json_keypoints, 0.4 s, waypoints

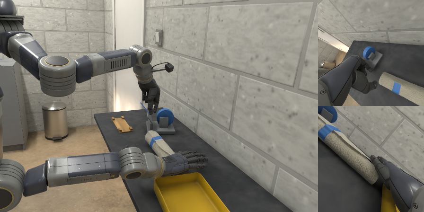R 591 -120 -8, 45 13 -88, 85 24 47, 30, tips 56 103 75, 27 143 97, 4 153 102, -18 145 97, -40 121 88. L 577 139 141, -5 -19 -98, -62 -77 18, 17, tips 15 -24 124, 15 -70 125, 6 -43 74, -10 -40 66, -22 -39 59. Base. Camera 257 -754 483, 34 88 -32, 94 -34 5
{"right": {"points": [536.4, -135.4, 98.3, 569.6, -125.6, -19.2, 611.8, -113.8, 4.2], "thumb": [56.3, 103.4, 74.8], "index": [26.8, 143.2, 96.5], "middle": [4.5, 152.9, 102.3], "ring": [-17.7, 144.6, 97.4], "little": [-39.6, 120.9, 87.8]}, "left": {"points": [582.9, 161.7, 258.8, 565.1, 124.2, 144.6, 588.1, 152.8, 137.8], "thumb": [14.9, -24.2, 124.0], "index": [15.4, -69.8, 124.8], "middle": [6.1, -43.2, 73.8], "ring": [-9.9, -40.0, 65.9], "little": [-21.5, -39.4, 59.1]}, "base": [0.0, 0.0, 0.000]}

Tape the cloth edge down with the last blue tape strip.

{"right": {"points": [537.3, -135.0, 96.4, 570.0, -125.9, -21.3, 612.3, -114.1, 1.8], "thumb": [55.3, 103.4, 74.8], "index": [26.8, 143.3, 96.5], "middle": [4.4, 153.0, 102.3], "little": [-40.1, 122.8, 85.2]}, "left": {"points": [572.3, 228.2, 277.8, 570.5, 170.8, 170.7, 572.4, 206.6, 158.2], "thumb": [14.9, -23.6, 124.1], "index": [15.2, -69.3, 124.8], "middle": [6.6, -44.2, 74.0], "ring": [-10.0, -39.8, 65.9], "little": [-21.4, -38.4, 59.6]}}
